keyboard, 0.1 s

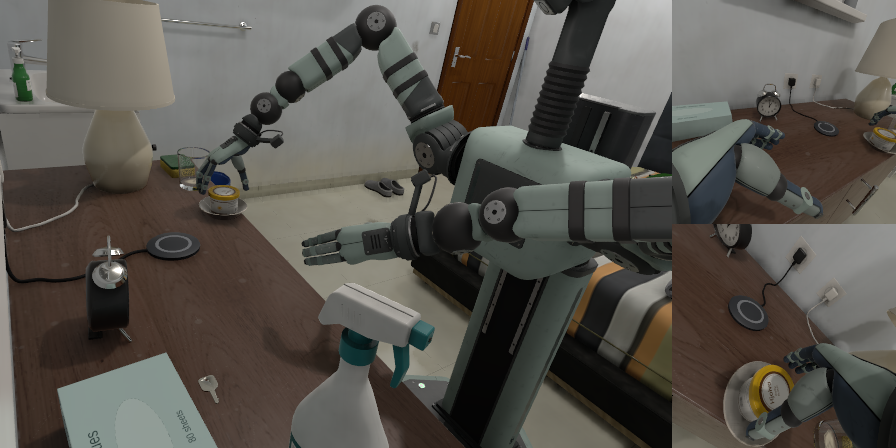R -198 411 942, 4 100 -6, -89 1 -45, 81, tips 12 -10 103, 17 88 104, 4 89 105, -10 90 102. L 45 344 629, -39 57 72, 88 -1 48, 81, tips 13 11 103, 17 -87 105, 3 -89 105, -10 -90 102. Camera 1281, 6 44 89, 99 -14 0

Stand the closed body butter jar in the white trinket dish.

R> d2 r11 j1
